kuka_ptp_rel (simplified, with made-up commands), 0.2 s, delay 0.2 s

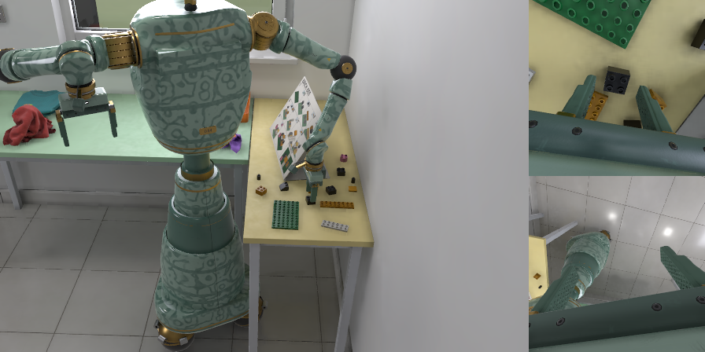R joints 112 77 -90 114 151 -133 87, 361 -391 527, 1 0 -100, 0 -100 0, 110. L joints 52 60 -118 97 55 -43 -27, 239 367 41, -1 1 -100, -97 26 1, 55. Torso joints 477. Base. Camera 1621 -495 1233, -74 36 -57, 42 91 2

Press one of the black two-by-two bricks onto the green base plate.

L: PTP_REL {A1 -0.63, A2 -0.85, A3 0.07, A4 -1.40, A5 -0.15, A6 0.80, A7 -0.23}
